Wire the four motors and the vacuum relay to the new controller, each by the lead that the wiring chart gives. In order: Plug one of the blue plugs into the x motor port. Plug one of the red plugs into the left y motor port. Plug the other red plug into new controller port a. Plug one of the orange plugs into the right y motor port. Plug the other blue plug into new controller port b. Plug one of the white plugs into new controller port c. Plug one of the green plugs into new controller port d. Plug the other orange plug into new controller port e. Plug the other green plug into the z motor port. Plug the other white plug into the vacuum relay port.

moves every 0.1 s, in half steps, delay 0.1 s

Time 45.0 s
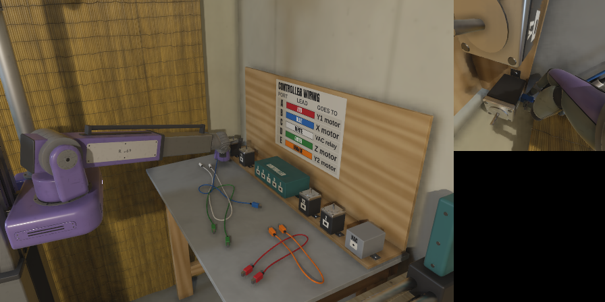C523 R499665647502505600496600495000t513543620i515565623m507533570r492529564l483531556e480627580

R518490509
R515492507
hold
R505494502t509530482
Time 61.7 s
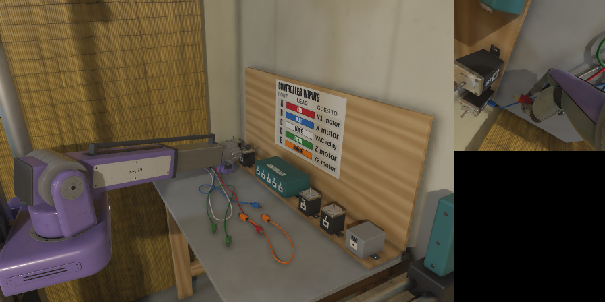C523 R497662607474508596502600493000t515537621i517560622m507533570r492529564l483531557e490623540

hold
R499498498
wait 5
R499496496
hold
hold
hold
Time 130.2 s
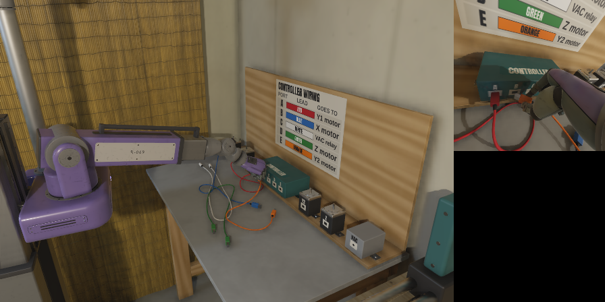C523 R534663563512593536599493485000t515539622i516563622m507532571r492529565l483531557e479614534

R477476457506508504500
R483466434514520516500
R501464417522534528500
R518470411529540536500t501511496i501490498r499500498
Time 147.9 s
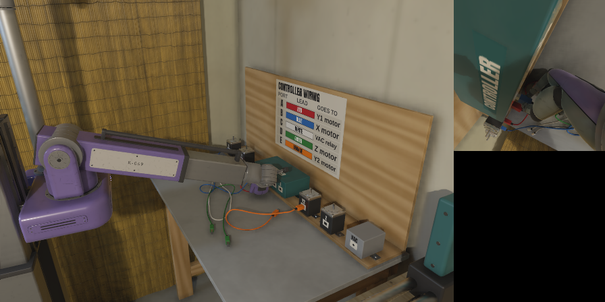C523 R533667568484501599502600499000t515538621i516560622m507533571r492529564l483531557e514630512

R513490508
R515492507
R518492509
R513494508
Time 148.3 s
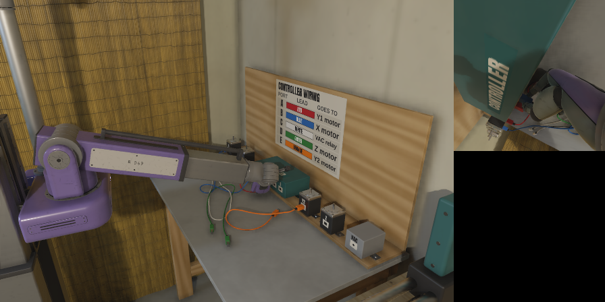C523 R535666569484501599501600499000t515539621i516562622m507533570r492529564l483531557e516629513

R511494509
R511494507
hold
R503496503
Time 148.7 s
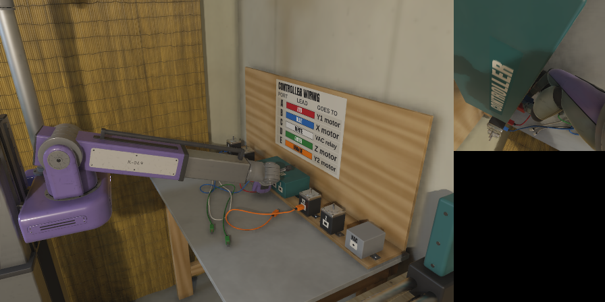C523 R536666569484501599501600499000t513540621i516562622m507533570r492529564l483531557e517629513

R496496499
R496496499t507533480
R496496499
hold
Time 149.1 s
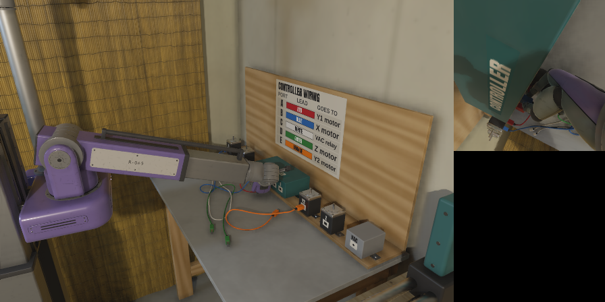C523 R535666569484501599501600499000t514540621i516562622m507533570r492529564l483531557e516629513

hold
Rt504526486i505470488
Rt501510496i501489497l501500500
R497498499t500499500i499500500r499500500l499500500
Ri499500500r500500501l500500501
Rt500499500i500501500r501500500l500500501
Rr500500499l501500500
Rt500498499i500502500r500500499
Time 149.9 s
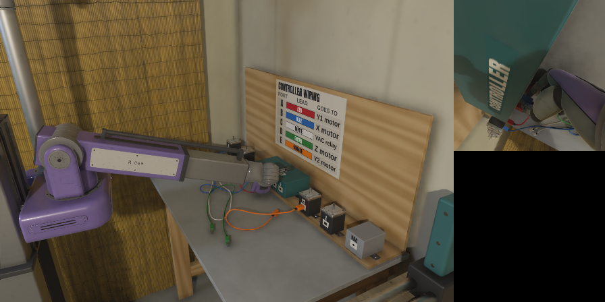C523 R535666569484501599502600499000t514537621i515564623m507533570r493529565l483531557e516629513

Rt500491500i500506501m500500504r499500503l500500504
Rt500489500i499507500m500501505r499501507
Rt500492501i499504500m500502511r499501505l500500509
Rt501497501i499500500m500501506r500500503l500499507
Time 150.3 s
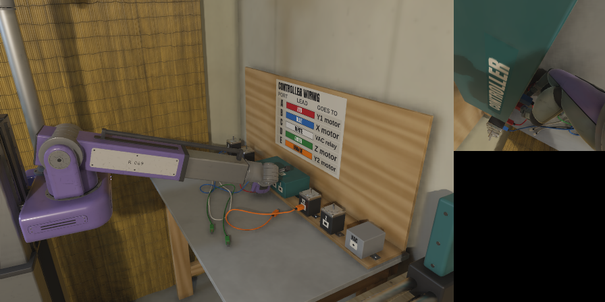C523 R535666569484501599502600499009t514528621i515570623m507533575r492529569l483531561e516629513

Ri500498500m500501503r500501503l500501507
Rm500501503r500501503l500502506
Rr500501503l500502504
R501498497i500499500m500501503r499501503
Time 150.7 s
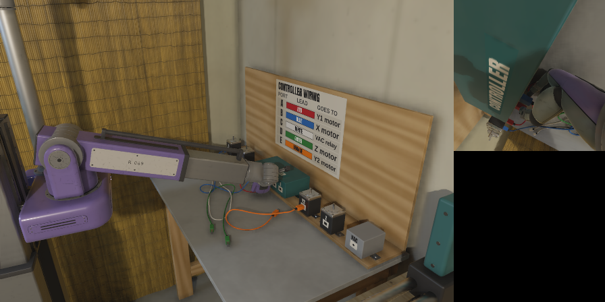C523 R535666569484501599502600499010t515527622i515569623m507535581r492531575l482532568e516629513

R502498489m499501505l500501502
R502498480r500500502
R500496470r500500501l501500501
R500492464
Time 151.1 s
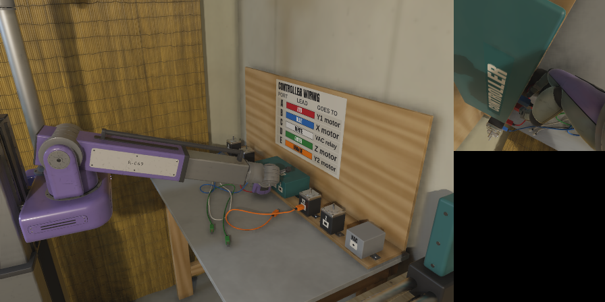C523 R535666567484501599502600499010t515527622i515568623m506536586r491531578l481533570e516629511

R502472468
R501452478
R492438484
R480436484
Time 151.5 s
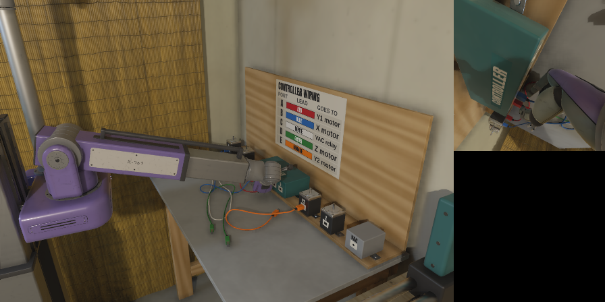C523 R536659561484501599502600499010t515527622i515568623m506536587r491531578l482532570e516625506

R475448483502500499500
R478466486
R487484492
hold
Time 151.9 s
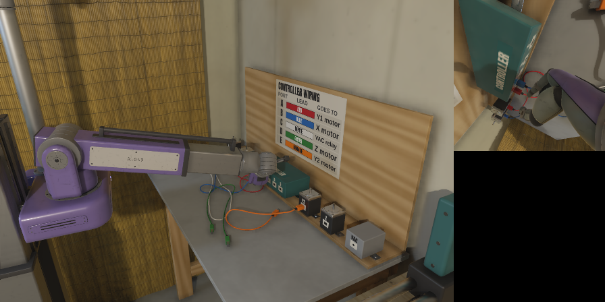C523 R531650558485501599502600500010t515527622i515568623m506536587r491531578l482532570e511616503

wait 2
Rt500496501i500506501
Rt500485502i500517500
Rt500474501i500528497
Rt500471499i501528495
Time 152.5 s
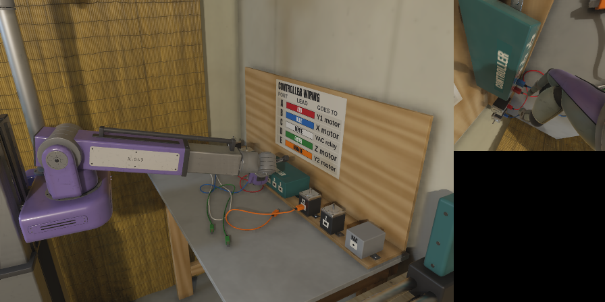C523 R531650558484500599502600500026t515517624i515579623m506536587r491531578l482532570e511615503

Rt500478498
hold
Rt500495499i500503499
hold
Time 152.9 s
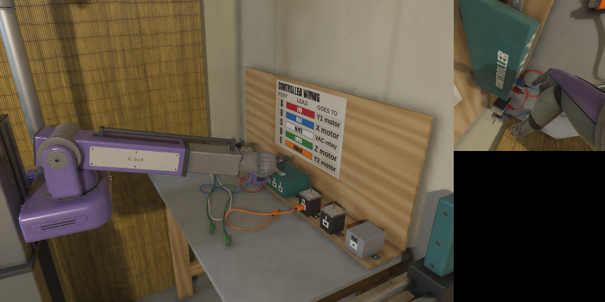C523 R531650558484500599502600500062t515492622i516602619m506536587r491531578l482532570e511616503

hold
R478476499494498489500t500501500i499492502
R454460507488494477500t500505500i499482496
R433470538479484465500t500508500i500480490
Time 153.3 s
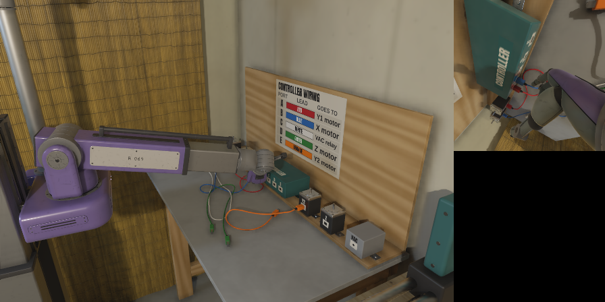C523 R528647558483504599507600497062t515491622i515599619m506536587r491531578l482532570e509613503

R423496571475476458500t500510500i502484486
R421506584471470453500t500510499i502489490
R423508584470466451500t500510493i502490495
R427504582472464448500t500511488i501490499
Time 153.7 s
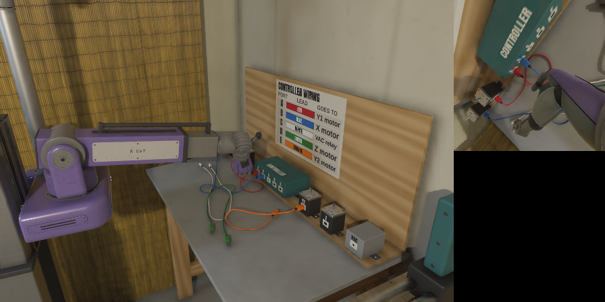C523 R512647572471530591540590483038t515503621i517577606m506536587r491531578l482532570e492605518

R432502579476464449500t500511487i500495500
R433502576478464448500t501511490i500495500
R433506576478462448500t501510493
R437508575480460450500t501510496
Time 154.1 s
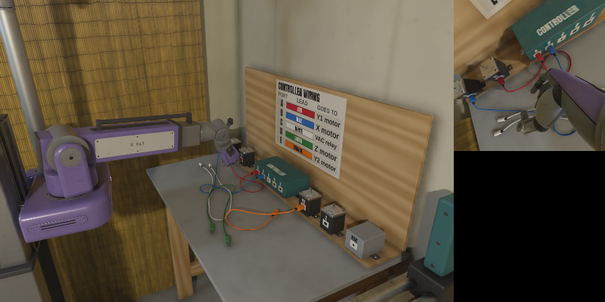C523 R498650589465558574575564485020t516518607i517569606m506536587r491531578l482532570e474601537

R439512576483458451500t501508499
R435516575483456451500t500504499i501493497m500500499r500499498l501500499
R429522577483456451500t500499500i500499500m500501500r500500499l500500501
R426532580484454453500t501501499l500500501
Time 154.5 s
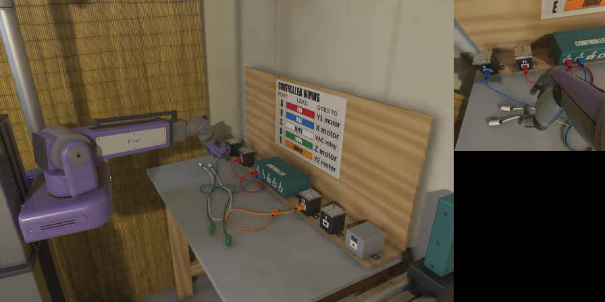C523 R485654604470579553595531506009t517527604i518564604m506536586r491531578l482532570e458602553

R428542580483454457500t501502500
R437550568486458465500i500501500
R451554549488468472500
R471546527492478482500
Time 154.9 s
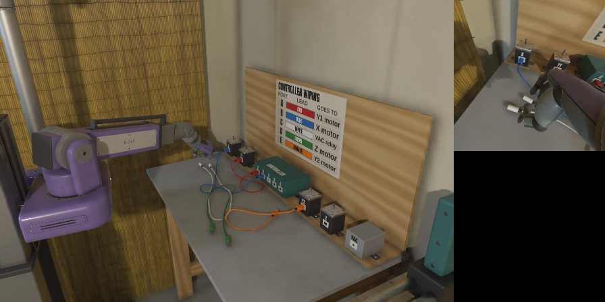C523 R471663620482592536594505534009t518528604i518567605m506537587r491531578l481532571e443610567

R486530509495488491500
R496516499
R499504498
hold
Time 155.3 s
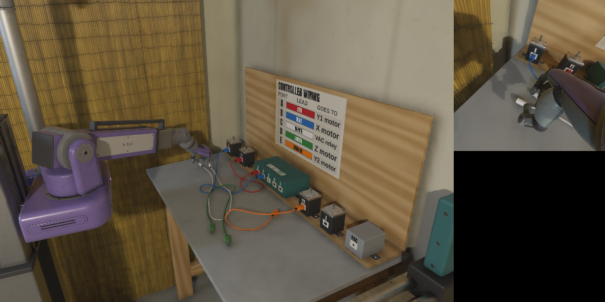C523 R468670622485594531591501541009t518528604i518567605m506537587r491531578l481532571e439617571

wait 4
R501496497
hold
hold
hold
R499514504500504500500
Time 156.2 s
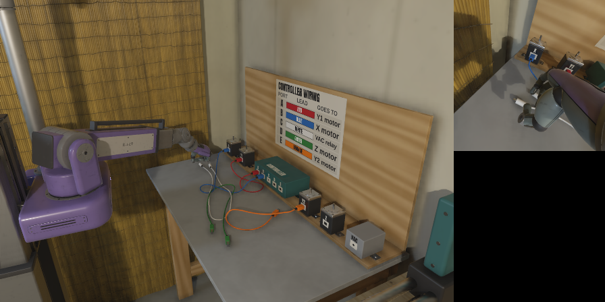C523 R469669622485594531591501541009t518528604i518567605m506537587r491531578l481532571e439617570

R499528509500508500500
R501534508
R503532501
R501524497500502500500
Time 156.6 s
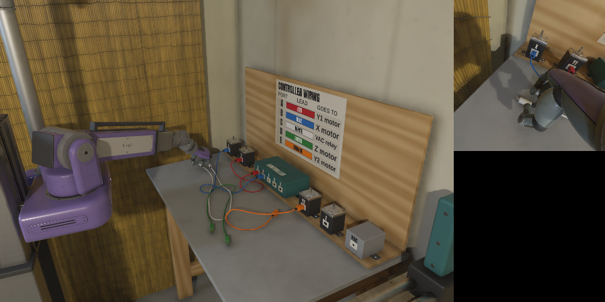C523 R469675624486594531593501538009t518528604i518567605m506537587r491531578l481532571e439622573

R501516497
R499508498
hold
hold
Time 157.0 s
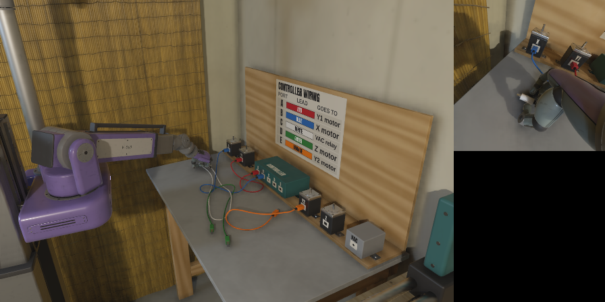C523 R469678624487594532593500537009t518528604i518567605m506536587r491531578l481532571e438624573

Rt500502500i500499500
Rt500505500i501495500
hold
Ri500495499
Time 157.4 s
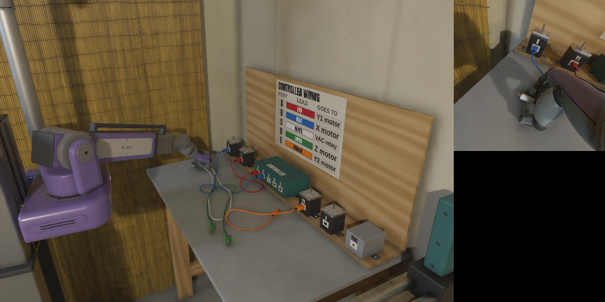C523 R469678624487594532593500537003t518532604i519563605m506536587r491531578l481532571e438624573

Rt500502500i500495499
Rt500502500i501495499
R503504497t500503500i501495499
Rt500500499i500499499
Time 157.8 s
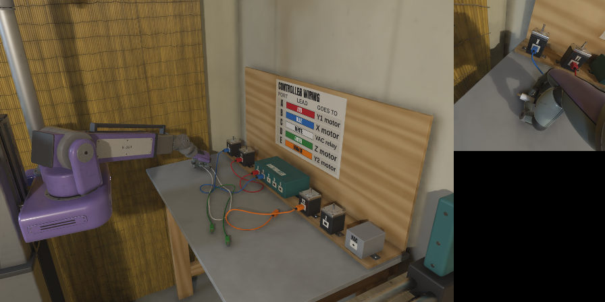C523 R469678624487594532593500537000t518534604i519558604m506536586r491531578l481532571e438624573

Rt500503498i500497498m501499498r500499498l501500498
Rt500506496i501494496m501498496r500499496l502499496
Rt500507497i501493496m501498496r500499496
Rt500508496i502491495m500498496r500499496l502500496
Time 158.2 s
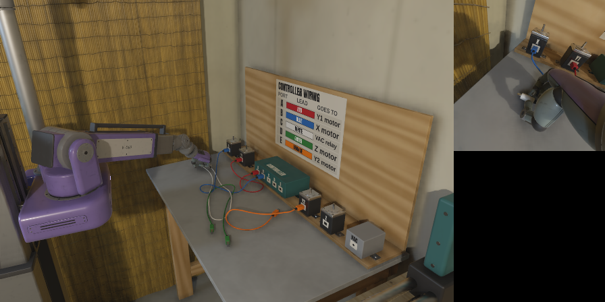C523 R469678624487594531593500537000t518535603i519558604m506535584r492530575l482531568e438624573

R501500497m500498496r500499496l502500496
R499498498m500499496r500499496l501500496
R499488498m500499496r500499496l501499496
R499478498t500506496i501492496m500499496r500499496l501500496
